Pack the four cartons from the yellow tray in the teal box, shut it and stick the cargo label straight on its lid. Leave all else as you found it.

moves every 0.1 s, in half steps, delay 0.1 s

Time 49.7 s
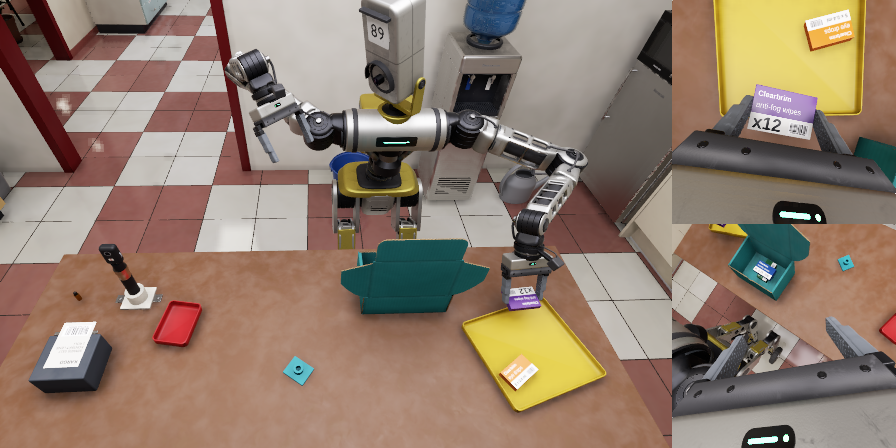C546 R476648453543582462433500426110e431634535 L625717396506590456401502489082e669667475

L437448564
L427446552500504500500
L413456540497504501500
L402468527
L396484513497502501500
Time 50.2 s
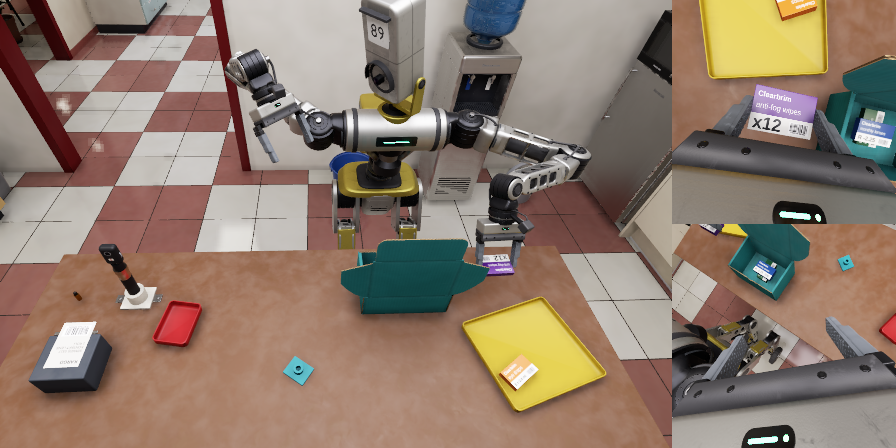C546 R476648453543582462433500426110e431634535 L605704410504589455400502494082e665665466

L394496503496502500500e433502408
L394504498495502502500e426504413
L394508496495500502500e415506417
L396514492495500502500
L396514488495502502500
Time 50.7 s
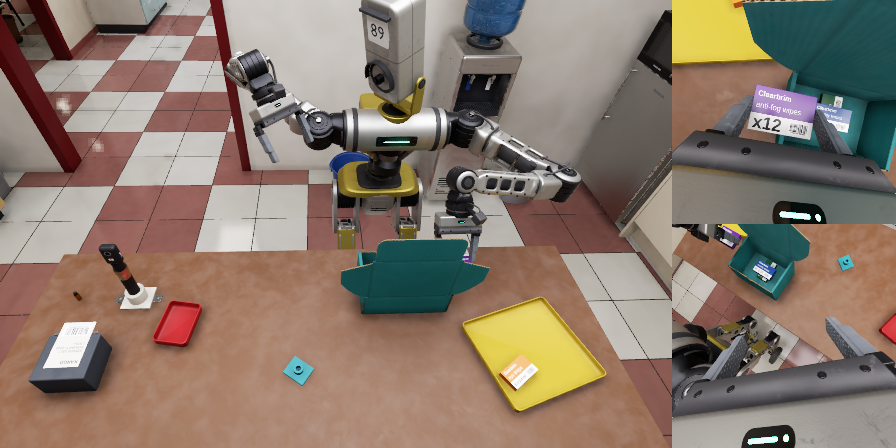C546 R476648453542582462433500426110e431634535 L580704411504588452400501494082e649666447

L397516489495502502500
L400518488493500501500
L421516492495500502500
L446510494
L475504496
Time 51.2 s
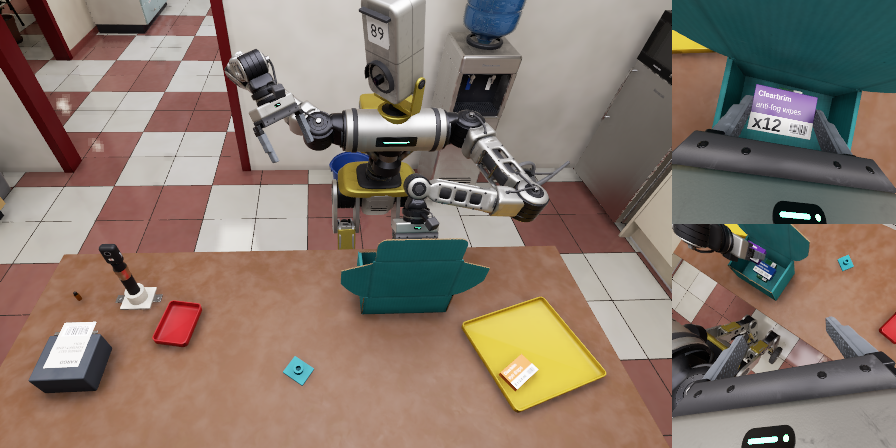C546 R475648453542582462433500426110e431634535 L553708408503585448400500495082e622670432

L492500498
hold
hold
L500514500498500499500
L500534500
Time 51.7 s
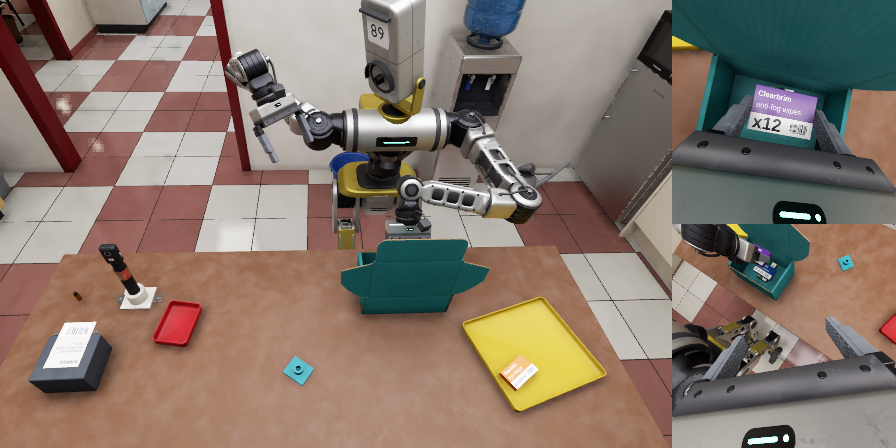C546 R476648453543582462433500426110e431634535 L551710407503585447400500495082e621670432

L502558501498502499500
L502574501
L502566501
L500546500
L500526500
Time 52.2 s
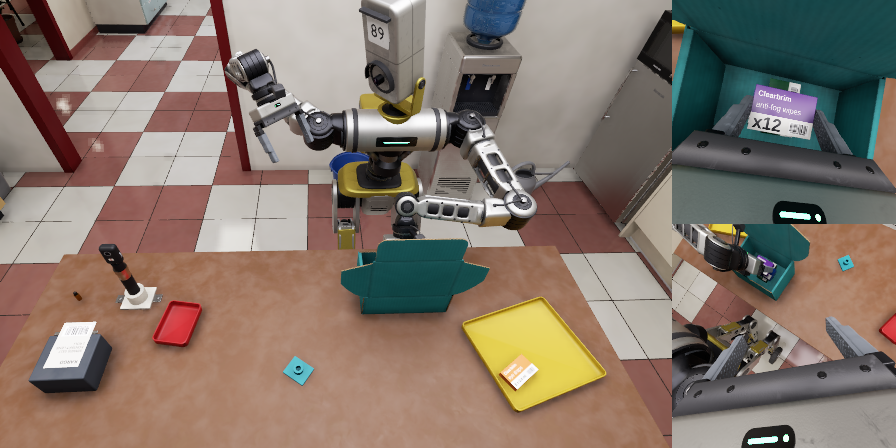C546 R476648453543582462433500426110e431634535 L551725407502585447400500496082e622678434

L500516500500500500514
L500508500
hold
hold
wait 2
L504478502e506482497
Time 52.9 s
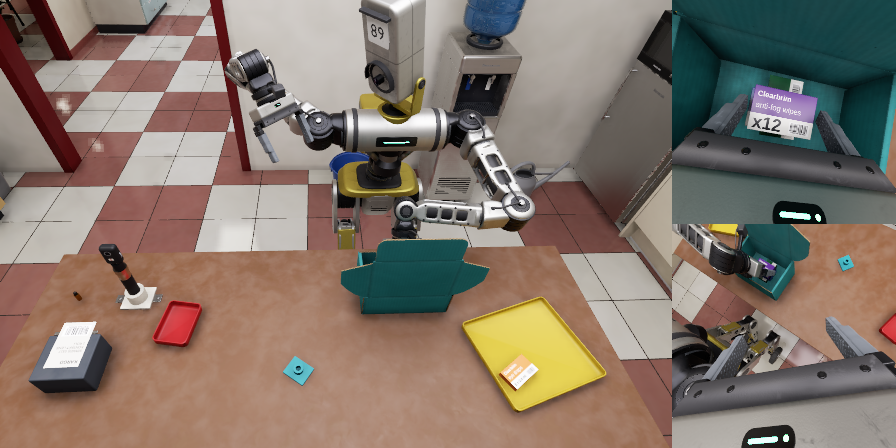C546 R476648453543582462433500426110e431634535 L551727407502585447400500496096e622680434

L512456502
L534434504502500501500
L556426509506500501500
L578434512508498502500
L593452513508498502500
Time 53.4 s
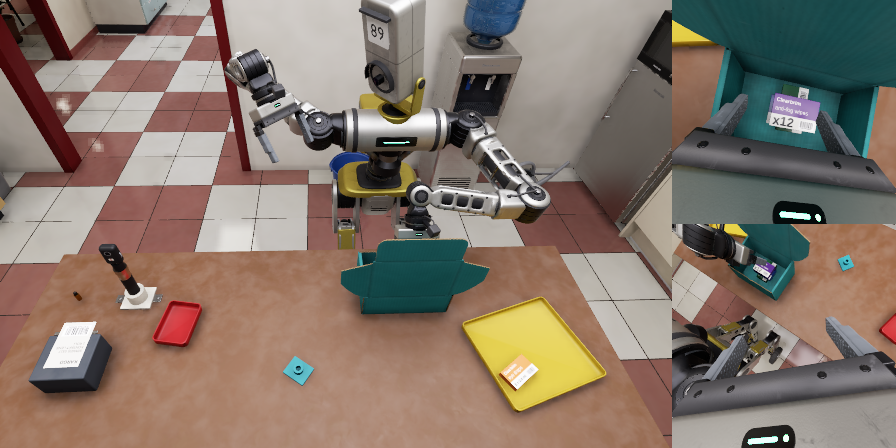C546 R476648453543582462433500426110e431634535 L562711409502586449400499495096e633671437

L604468512508498502500
L608480510510498503500
L610490506510498503500
L610496502511496501500e586482589
L610502497511496501500
